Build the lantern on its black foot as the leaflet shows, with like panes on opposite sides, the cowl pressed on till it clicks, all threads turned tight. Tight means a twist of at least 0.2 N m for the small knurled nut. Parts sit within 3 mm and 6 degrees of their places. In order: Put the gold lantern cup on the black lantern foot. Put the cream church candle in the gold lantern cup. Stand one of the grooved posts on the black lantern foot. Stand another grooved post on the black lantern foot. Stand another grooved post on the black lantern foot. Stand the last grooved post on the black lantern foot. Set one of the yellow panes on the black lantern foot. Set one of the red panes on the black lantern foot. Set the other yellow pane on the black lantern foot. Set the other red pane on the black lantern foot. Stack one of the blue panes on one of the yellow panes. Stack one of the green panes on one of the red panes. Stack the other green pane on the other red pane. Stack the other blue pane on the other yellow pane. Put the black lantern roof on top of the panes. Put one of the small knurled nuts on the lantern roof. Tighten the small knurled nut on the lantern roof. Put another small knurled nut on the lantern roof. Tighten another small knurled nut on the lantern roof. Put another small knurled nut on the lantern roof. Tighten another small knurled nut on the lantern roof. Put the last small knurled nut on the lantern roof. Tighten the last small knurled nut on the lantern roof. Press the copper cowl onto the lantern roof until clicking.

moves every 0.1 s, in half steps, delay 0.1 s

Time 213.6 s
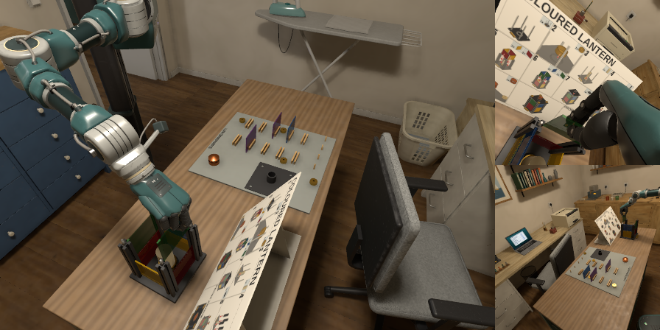C544 R467631342500600496587498450000t515537625i524550626m506551626r491535564l479540554e383571408

R500512504
R503510504
R501508503
R500508504
hold
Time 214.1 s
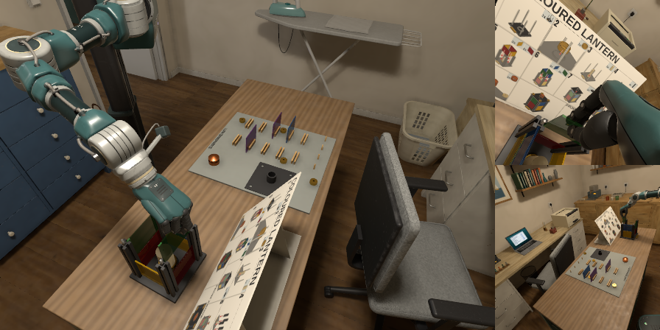C544 R467634342500600496587498450000t515537625i524550626m506551626r491535564l479540554e383571407

R501500503
hold
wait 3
R502498505
hold
R502498505
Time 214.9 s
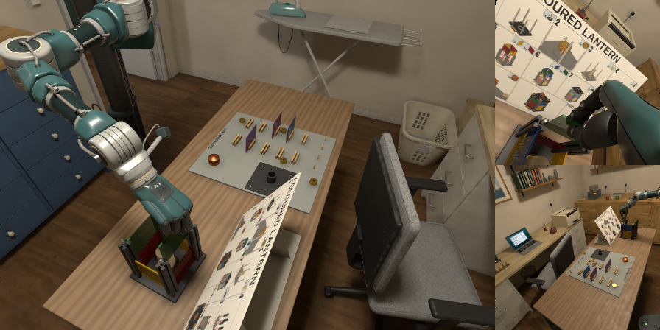C544 R467635342500600496587498450000t515537625i524550626m506551626r491535564l479540554e383571407

hold
hold
hold
R499508502
R499518502
R499532502501500498500
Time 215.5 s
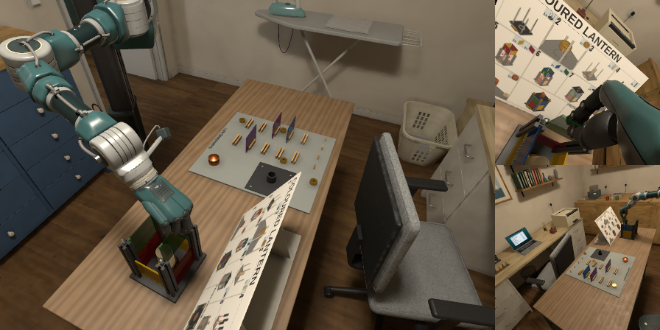C544 R467636342500600496587498450000t515537625i524550626m506551626r491535564l479540554e383571407

R499544502
R499554502
R500556504500498500500
R500542504
R501526503
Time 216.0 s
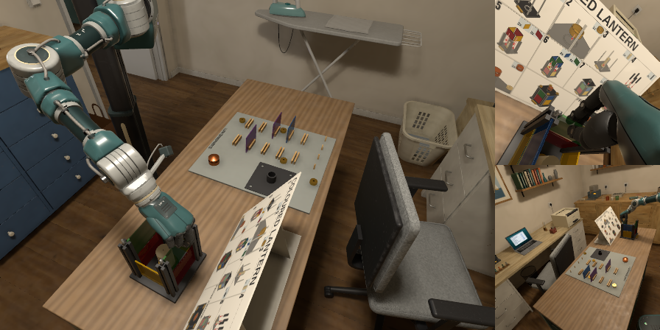C544 R466649342500600497587498451000t515537625i524550626m506551626r491535564l479540554e385576407

hold
hold
R500500504
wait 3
Rt501512497i499496499m500495498r500499501
R500498504t500499500i500501500m500499500r500500501
Rm500501500r500500499
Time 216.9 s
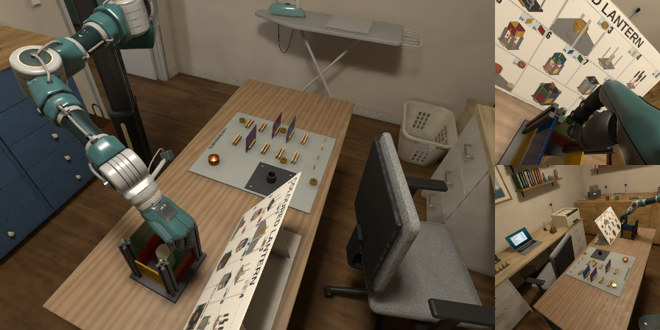C544 R466651342500600496587498451000t515537625i524550626m507551626r491534564l479540554e386577407

R501494503t500499500i500502501m500502500r500501499
R501484503t500499499i500504501m500503499
R500470504t500499500i500505501m500503500
R499448506t500493499i500513500m500509500r500502501l500500502
R502432510t501489499i502519499m500512500r500503502
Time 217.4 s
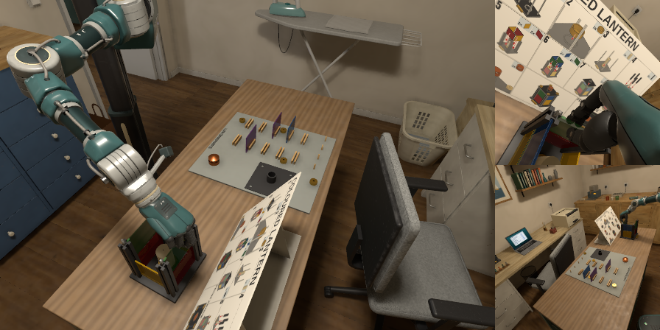C544 R466647342500600496587498451005t514533625i523551626m506555625r491535564l479540554e385576407

R512426526t501492500i501516500e490480502
R526430548t500498500i500507499r499503502l500500502e490480502
R541456575t500502500r499502500
R552488596501498503500i500498499r500502500
R560510606i500499500r500501500l500500502
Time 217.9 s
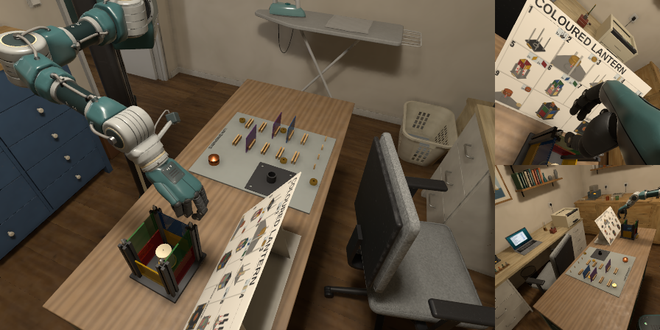C544 R473632354500600496587498451025t515527624i523567625m506566625r490539566l479540557e381569408

R563516608500498500500e524490492
R561520609e529502490
R560520611501498498500l500499501e537508487
R560520611e543510485
R560520611502498501500e557512483
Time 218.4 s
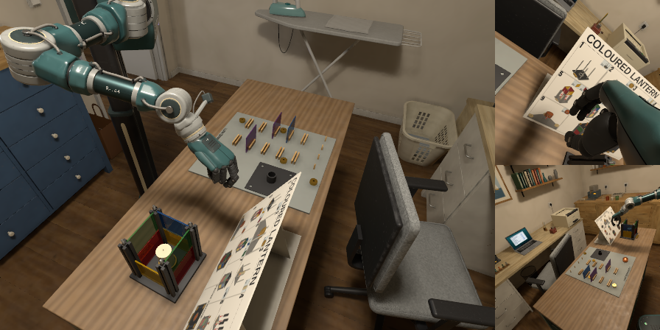C544 R489636382500600496588498453024t515527624i524566626m507566625r490540566l479539559e387566406

R559520608502498501500l500500501e563514484
R561518609e568512484
R558520610500498500500e580516485
R559518608
R559518608501498498500
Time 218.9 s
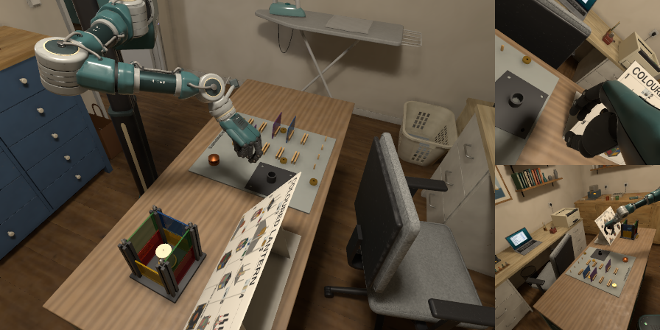C544 R506642411500600497589499454024t515527624i524566626m506566625r490540566l478539560e404570402

R558520610503496499500
R556520609
R557520607
R559518608500498500500
R559518608
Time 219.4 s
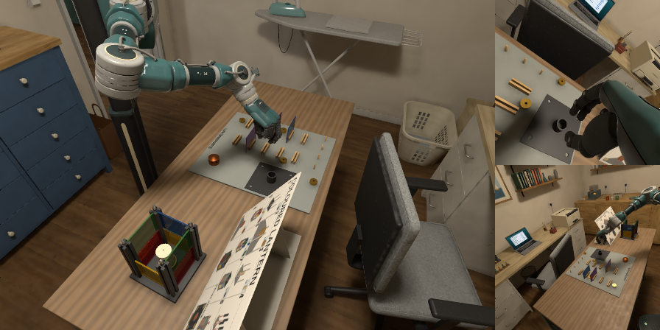C544 R522647439500600498590499456024t515527624i524566626m506566625r490540566l478539560e432573404

R556518609500498500500
R556518609e609512555
R557518607501498498500
R557516607501496498500
R555518606
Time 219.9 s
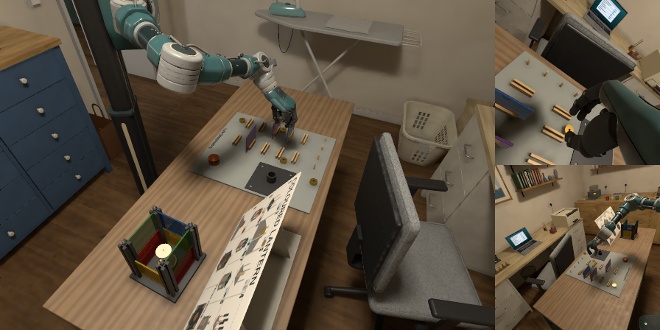C544 R539652468500600498591499458024t515527624i524566626m506566625r490540566l478539560e462577417

R555518606502498501500
R548522594e567518577
R539526576e550518566
R523528544e531516546
R506528516
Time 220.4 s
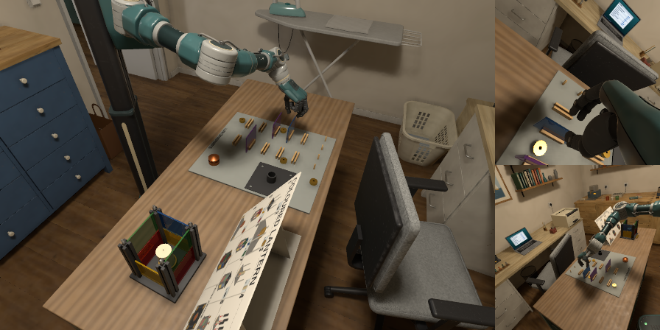C544 R552659492499600499591500459024t515527624i524566626m507566625r490540566l478539560e482582437

R497516501
hold
hold
hold
hold
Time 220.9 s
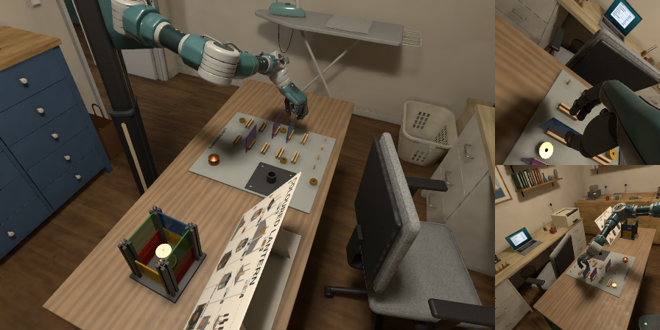C544 R553662492500600499591500459024t515527624i524566626m506566625r490540566l478539560e484584440

hold
R496498500
hold
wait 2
R496508503500498500500t500504500i500495500m500495500
R496518505
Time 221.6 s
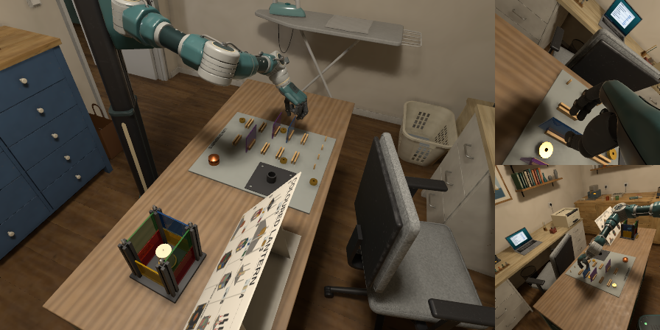C544 R553662492500600499591500459024t515527624i524566626m506566625r490540566l478539560e483584440

R496528503t500504500i500494500m500495500
R497532501t500504500i500494500m500495500
R497530501i500494500m500495500
R496520503t500504500i500494500m500495500
R497510501t500504500i500494500m500495500
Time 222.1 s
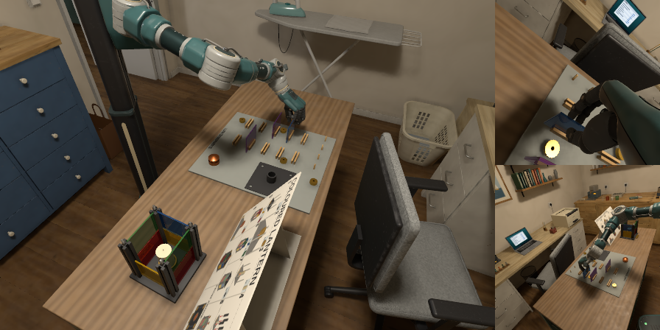C544 R552669493500600499592500460009t515533624i524557626m507558625r490540566l478539560e484588441

Rt500504500i500494500m500495500
Rt500504500m500495500
Rt500501500m500498500
Rt501508498i499495498m499497498r500500499l501500499
R496500503t502516494i498491496m499494496r500500497l501500497
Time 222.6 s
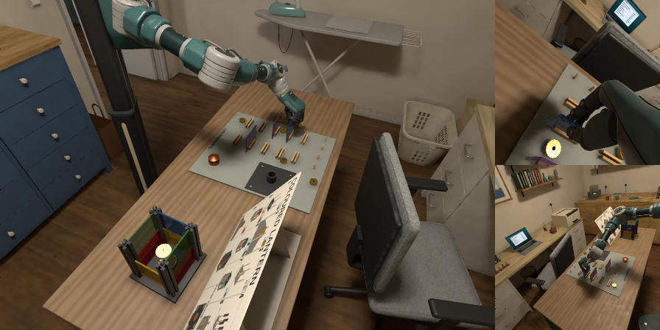C544 R552670492500600499592500460002t515536625i524552626m507553626r490540566l478539560e484589441

Rt502522491i497489495m499491495
Rr500500497
Ri496488495m499491495r500500497l501500497
hold
Rr500497500
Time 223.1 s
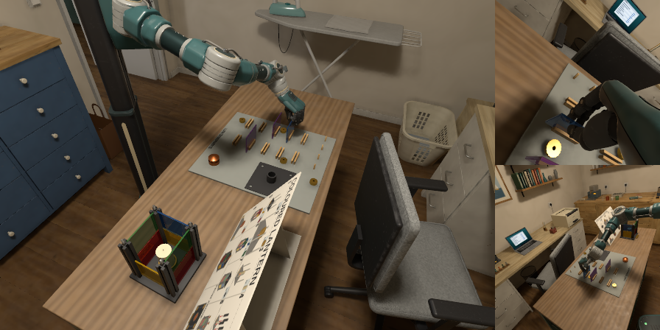C544 R552671492500600499592500460000t515538624i524552626m506552625r490540562l479539556e484589441

Rr500498501
Rr500498501
Rr500498502
hold
Rr500498502
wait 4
R497484501
R497468501
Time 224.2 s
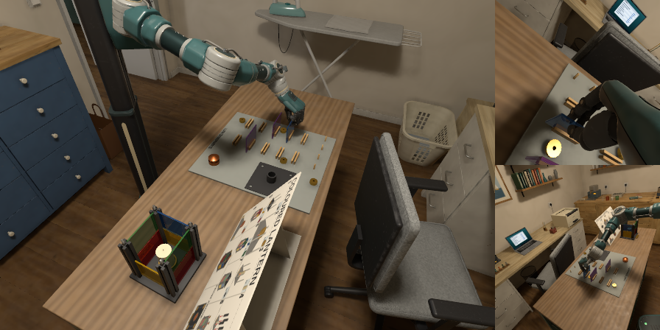C544 R552670493500600499592500460000t515538624i524552626m505552625r491535564l480539555e484589441

R494446495e496472485
R487434485500504500500e490466475
R471434455498514499500e474466457
R451448427498522499500e456472439
R439460406500526500500e441478429
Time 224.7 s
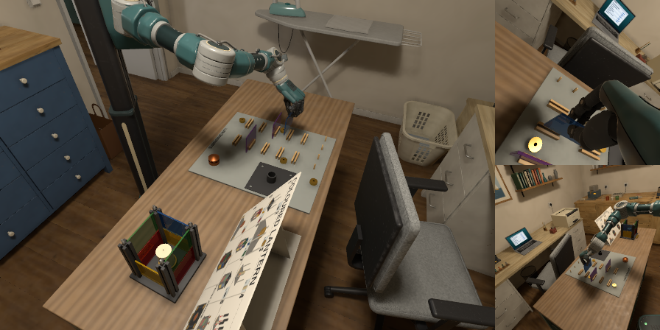C544 R548656486500600498589499454000t515538624i524551626m505552625r491535564l480539555e481582435

R433468399500528500500e435482433
R432472396499530502500e427482434
R432472396499530502500e421482438
R432472396499530502500
R432472396497530501500
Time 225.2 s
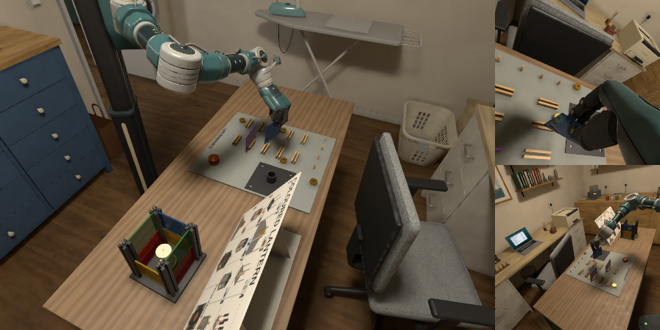C544 R531648458500600499574499432000t515538624i524551626m505552625r491535564l480539555e462576417

R432472396497532501500
R432472396499532502500
R432472396500530500500
R432472396498530499500
R432472396497530501500
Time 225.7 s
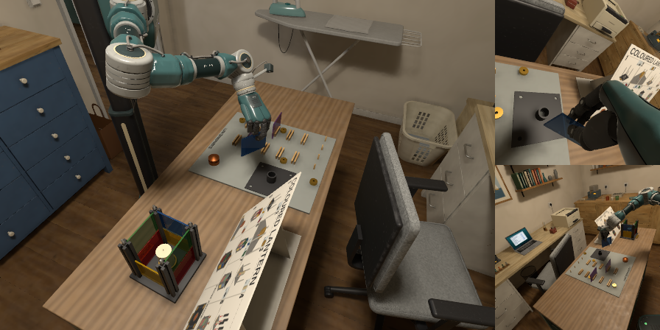C544 R513641430500600499552499414000t515538624i524551626m505552625r491535564l480539555e437573405

R433472399499530502500
R434472397499530502500e409496490
R432472396498530499500e413500496
R432470396498530499500e418500500
R432470396497530501500e427498505
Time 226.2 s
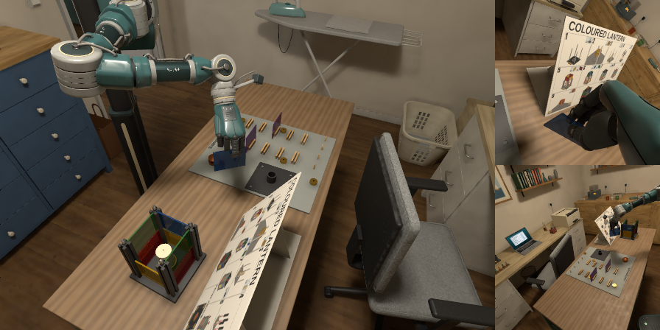C544 R495634402499600498526499403000t515538624i524551626m505552625r491535564l480539555e412571402

R434472397497530501500e437500507
R434472397498530499500e443500508
R434472397498530499500e449502509
R434472397497530501500
R434472397499530502500
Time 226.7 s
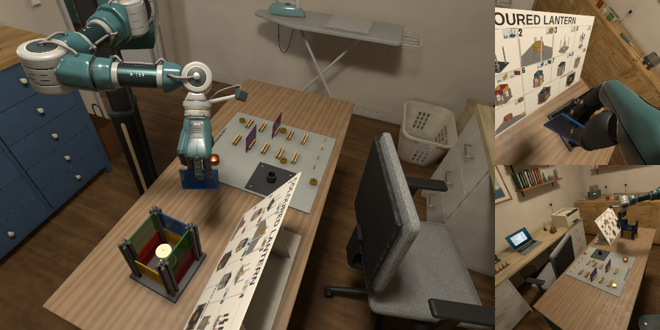C544 R477626374499600498498498400000t515538624i524551626m505552625r491535564l480539555e395571404

R434472397499530502500
R434472397498530499500
R434472397496530498500
R433472399497530501500e508502497
R438478404497530501500e518504495
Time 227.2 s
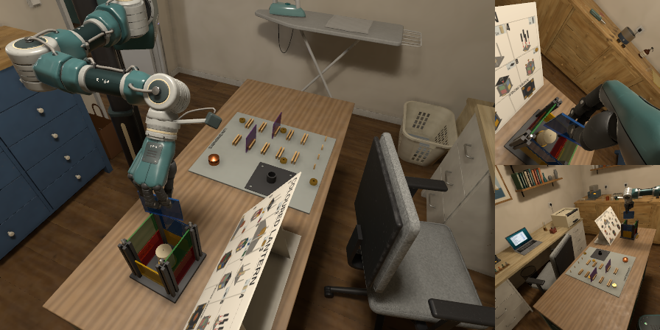C544 R459619345498600498471498404000t515538624i524551626m505552625r491535564l480539555e390570405

R452508424497524501500
R469536450497516501500
R487542476
R498534495498502499500
R501518503
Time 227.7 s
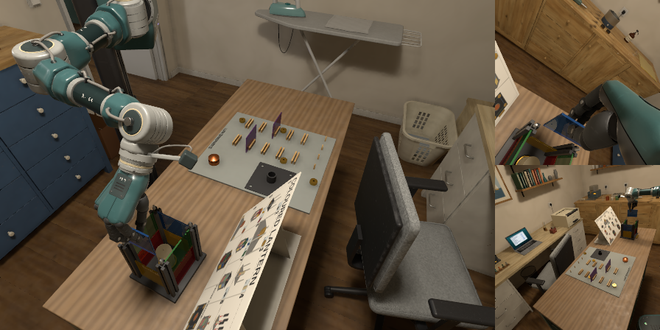C544 R449625330497600498456497410000t515538624i524551626m505552625r491535564l480539555e393571404

hold
hold
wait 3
R504498506
hold
hold
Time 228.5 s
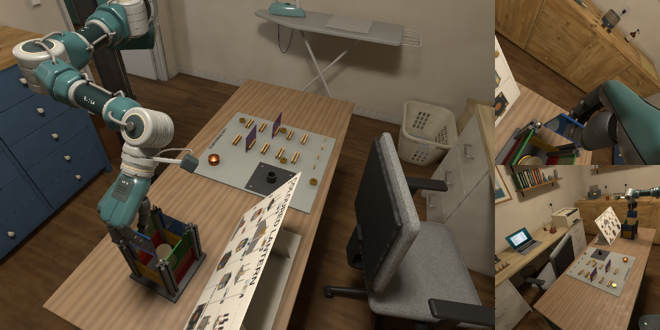C544 R449626330497600498456497410000t515538624i524551626m505552625r491535564l480539555e393571404

hold
R499508502
R499516502500502500500
R499520502
R500522504499502497500
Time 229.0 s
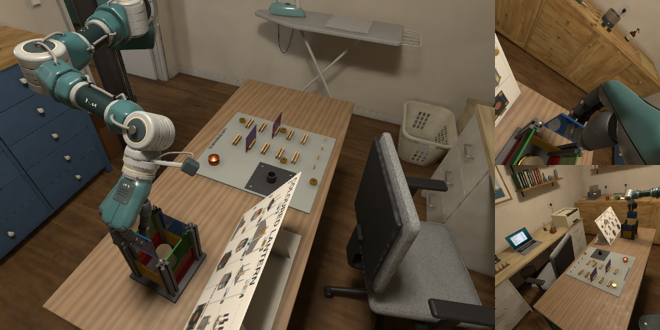C544 R449628330497600498455497411000t515538624i524551626m505552625r491535564l480539555e394571404

R498520504
R498514504500502500500
R499512502
R501510503
R501508503
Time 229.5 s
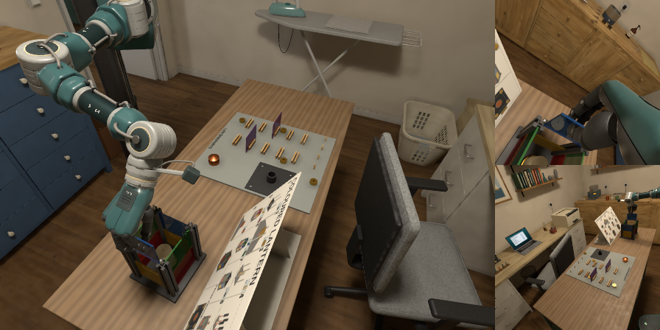C544 R449633330498600498454497411000t515538624i524551626m505552625r491535564l480539555e394571404

R498506504
R498504504
hold
hold
hold
R501508503
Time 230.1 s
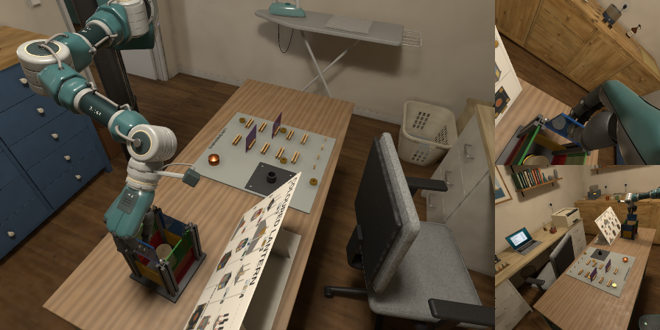C544 R449635330498600498454497411000t515538624i524551626m505552625r491535564l480539555e395571404

R501518503
R501532503
R501544503e520514496
R501554503
R501554503
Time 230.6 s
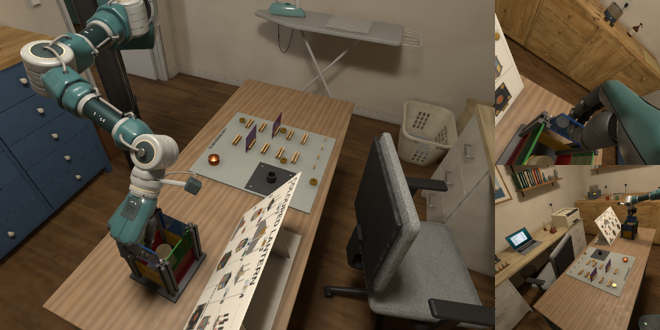C544 R449642330498600497454497411000t515538624i524551626m505552625r491535564l480539555e396573404

R498542504
R500526504
R498510504
hold
hold
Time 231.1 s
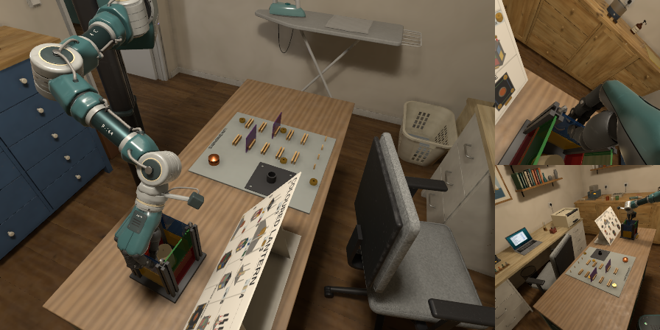C544 R449651330498600497454497411000t515538624i524551626m505552625r491535564l480539555e399574403

hold
Rt502515494i498491496m500493496r500499501
R501498503t501505498i499497499m500498499
Rt500499500i500501500m500501500r500501500
R501494503t500499500i500502500r500501499
R498484504t500499500i500502500m500502500
R498470504t500498500i500503500m500502500
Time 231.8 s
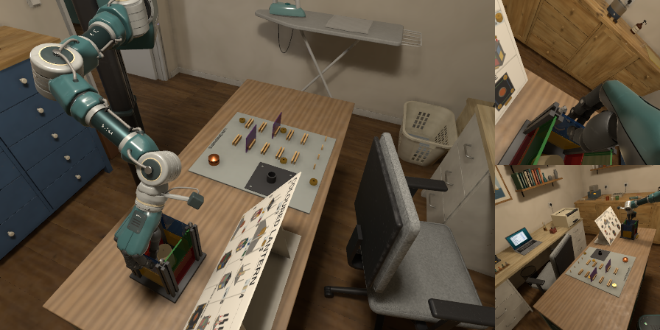C544 R449651330498600497454497411002t515536624i524553626m505553625r491535565l480539555e399574403

R500450504t500495500i499507500m500507500r500501500l500500501
R503434508t500489500i500514500m500512500r500502500l500499502
R514424522t500485500i500517499m500516500r500503501
R529428541t501482500i500519499m501518500r499503501l500500502
R549456564t501485500i500516500m501516500r499503502l500500502
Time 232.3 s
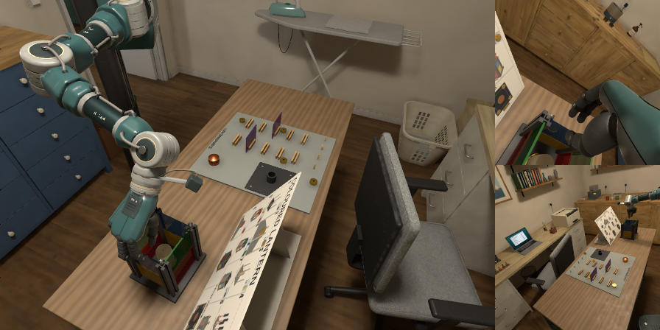C544 R450637332498600497454497411024t514526624i524566626m505565625r491537565l480539556e395572404

R567486583500498500500t500491500r500502500e524506496
R577506594r500502500l500500502
R578514597502498501500r500501500
R576518596502498501500
R576520596503498499500l500500501
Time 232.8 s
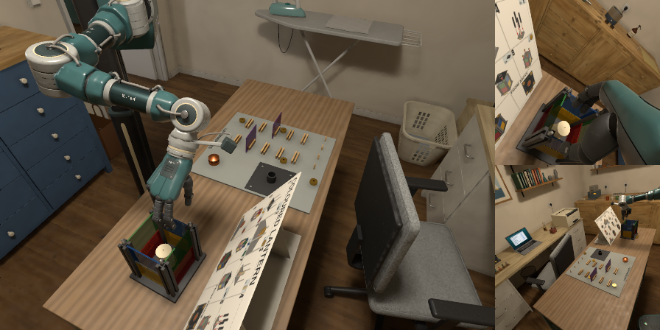C544 R468633352498600497455497411054t515512624i524581626m506581625r490540566l479539559e401572403

R576520596
R576518596503498499500
R576518596
R576518596
R574518595500498500500
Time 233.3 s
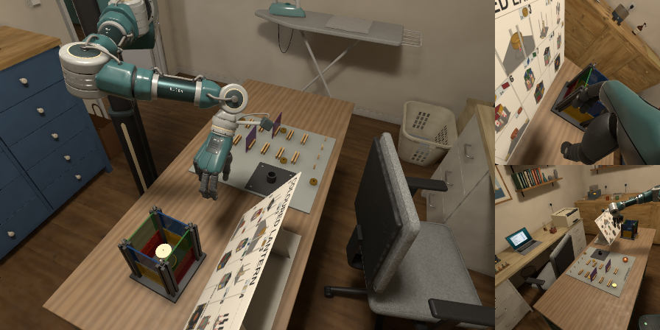C544 R489638377499600498457498410055t515512624i524581626m506581625r490540566l479539560e419572402

R574518595
R574518595503498499500
R574518595503498499500
R570520594503498499500e593502533
R568526590501498498500e589504541
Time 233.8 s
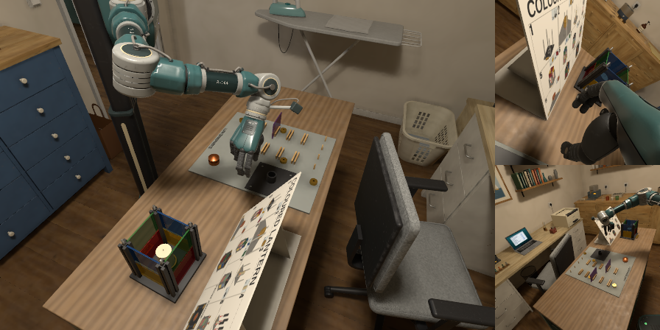C544 R509644403499600499458499409055t515512624i524581626m506581625r490540566l479539560e443573407

R561536580501498498500e581512543
R551552569e574518544
R538564551
R526568534501498498500
R514570522
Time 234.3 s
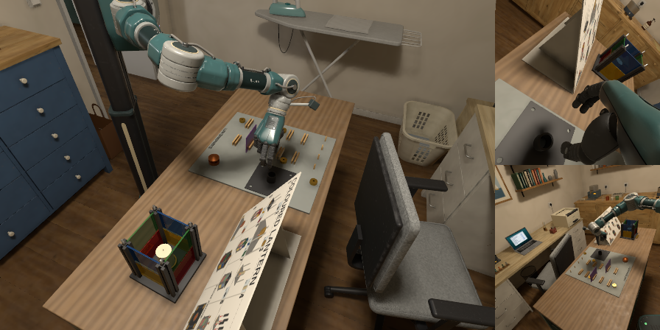C544 R526655422500600499459499409055t515512624i524581626m506581625r490540566l479539560e464576418

R506566514
R501552507
R498534504500500500500
R496516503
R497504501
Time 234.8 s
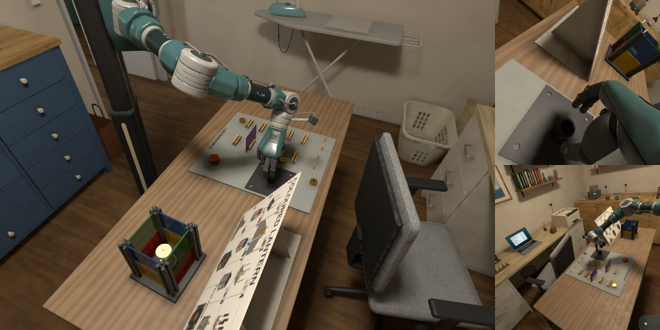C544 R528671425500600499460499408055t515512624i524581626m506581625r490540566l479539560e470583424

hold
hold
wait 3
R496496500
hold
hold
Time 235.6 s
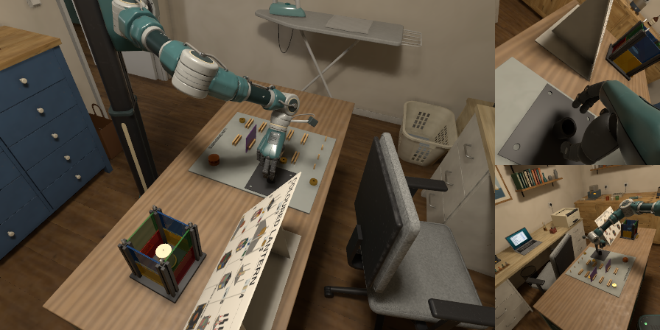C544 R528672425500600500460500408055t515512624i524581626m506581625r490540566l479539560e470584424

R496498503
hold
R496504503t500506500i500495500m500495500e505496507
R499512502
R498522504i500495500
R498532504t500504500i500494500m500496500
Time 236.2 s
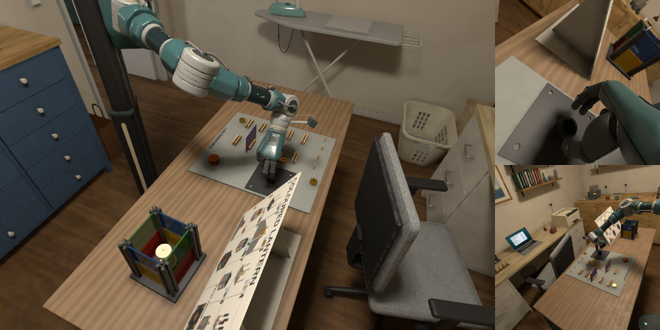C544 R528673425500600500460499408046t515516624i524577626m506577625r490540566l479539560e470583425

R497530501t500504500i500494500m500496500
R497526501i500494500m500496500
R496516503t500504500i500494500m500496500
Rt500504500i500494500m500496500
Ri500494500m500496500
